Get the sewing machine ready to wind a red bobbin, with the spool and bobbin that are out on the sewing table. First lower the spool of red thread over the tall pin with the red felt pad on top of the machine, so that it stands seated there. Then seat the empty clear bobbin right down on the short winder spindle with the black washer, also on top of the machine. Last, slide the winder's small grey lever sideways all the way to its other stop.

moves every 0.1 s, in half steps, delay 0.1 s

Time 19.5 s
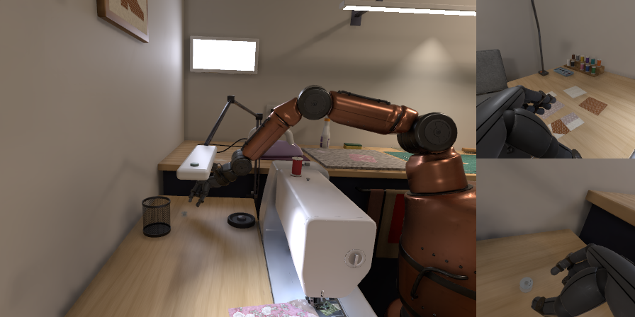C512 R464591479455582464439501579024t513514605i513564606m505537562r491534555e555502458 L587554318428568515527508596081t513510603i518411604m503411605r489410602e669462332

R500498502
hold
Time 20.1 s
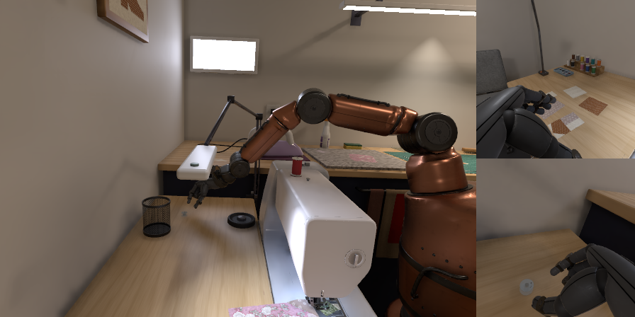C512 R462593478454582465440500580022t513515605i513563606m505537562r491534555e554504457 L587554318428568515527508596081t513510603i518411604m503411605r489410602e669462332

R471526482
R478526487
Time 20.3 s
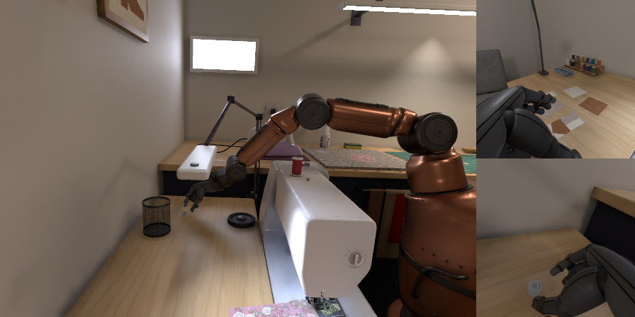C512 R459595476454582465440500580022t513515605i513564606m505537562r491534555e553508456 L587554318428568515527508596081t513510603i518411604m503411605r489410602e669462332

R488520491
R495514495
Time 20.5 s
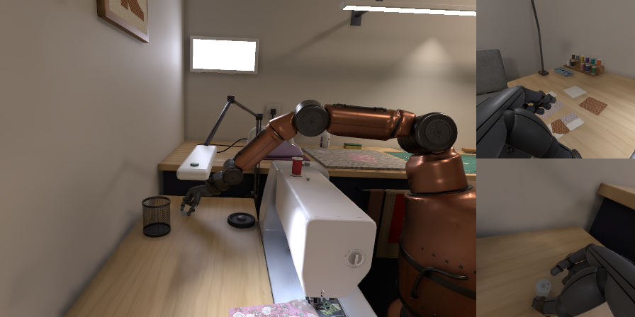C512 R457598475454582465440500580022t513515605i513564606m505537562r491534555e552513455 L587554318428568515527508596081t513510603i518411604m503411605r489410602e669462332

R500510498
R500506500
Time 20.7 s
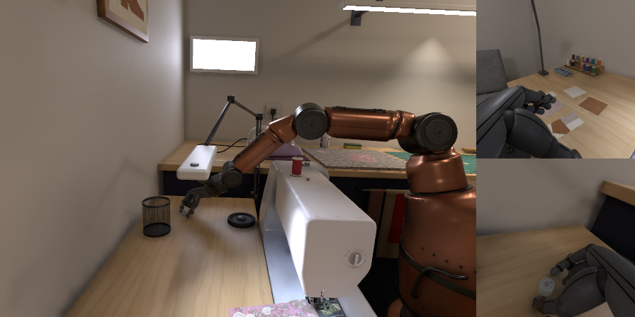C512 R457599475454582465440500580022t513515605i513563606m505537562r491534555e552515455 L587554318428568515527508596081t513510603i518411604m503411605r489410602e669462332

hold
hold
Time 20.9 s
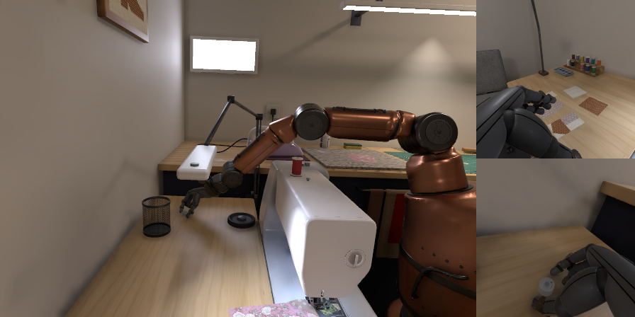C512 R456599475454582465440500580022t513515605i513563606m505537562r491534555e552516455 L587554318428568515527508596081t513510603i518411604m503411605r489410602e669462332

R500502500t499505500i499494500
R500498502500500500500i500495500
Rt500505500i500494500
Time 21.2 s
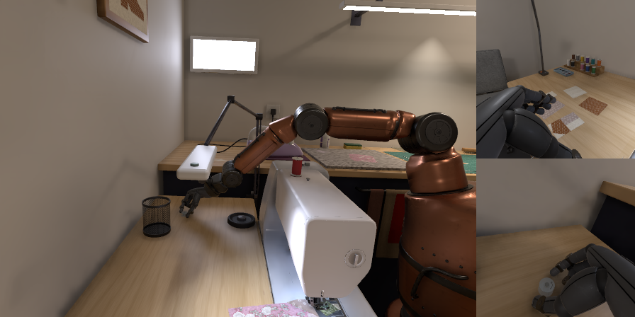C512 R456599475454582465440500580019t513517605i512561606m505537562r491534555e552516455 L587554318428568515527508596081t513510603i518411604m503411605r489410602e669463332

Rt500505500i500493500
R500498500t500505500i500494500
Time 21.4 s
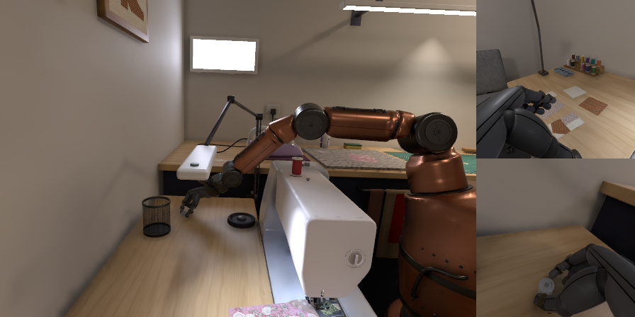C512 R456599475454582465440500580015t513520605i513558606m505537562r491534555e552515455 L587554318428568515527508596081t513510603i518411604m503411605r489410602e669463332

Rt500505500i501493500
Rt500505500i501493500
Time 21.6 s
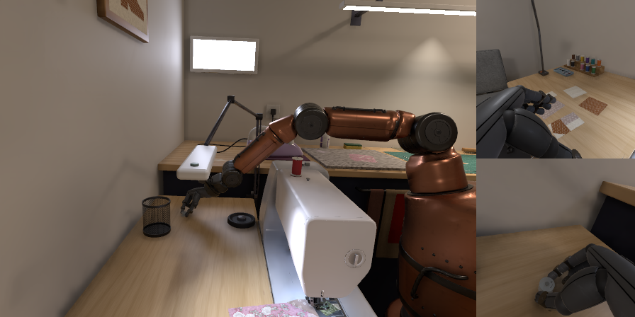C512 R456599475454582465440500580010t513522605i513554606m505537562r491534555e552515455 L587554318428568515527508596081t513510603i518411604m503411605r489410602e669463332

Rt500504499i501495499
R502496500499500502500t500510497i501490496m500500498r500500498
